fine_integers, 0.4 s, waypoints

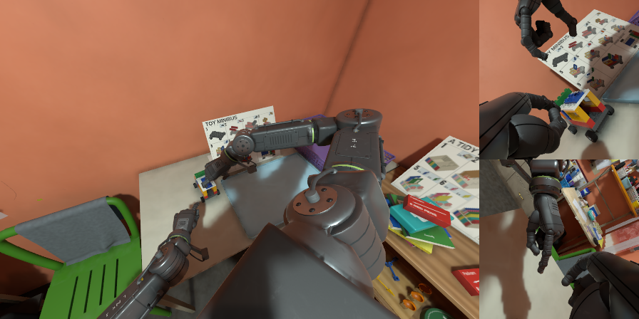R 412 -288 958, 26 -6 -96, 31 95 3, 41, tips 13 3 97, 13 76 98, 5 37 63, -8 33 55, -18 33 50. L 407 -165 869, 32 -34 -88, -61 64 -47, 0, tips 28 -66 79, 24 -92 102, 4 -34 54, -8 -32 49, -18 -31 46. Base. Head -50 44. Camera 106 -65 1427, 47 -55 -69, -76 -65 0
41196,-28758,95774,4621,28375,-226,4076,1272,293,9725,1262,7571,9808,531,3686,6258,-805,3346,5515,-1789,3285,4999,40714,-16520,86855,-10750,26795,-6642,0,2784,-6583,7914,2432,-9227,10216,435,-3412,5351,-845,-3184,4927,-1833,-3144,4613,0,0,0,-8681,7607

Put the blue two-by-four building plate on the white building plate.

40762,-28638,95807,4580,28359,-169,4074,1302,369,9716,1225,7561,9782,530,3687,6268,-808,3338,5511,-1761,3205,4914,40719,-16529,86847,-10751,26789,-6637,0,2775,-6620,7964,2439,-9139,10205,434,-3414,5344,-834,-3149,4940,-1806,-3149,4602,3,-2,-3,-8675,7607
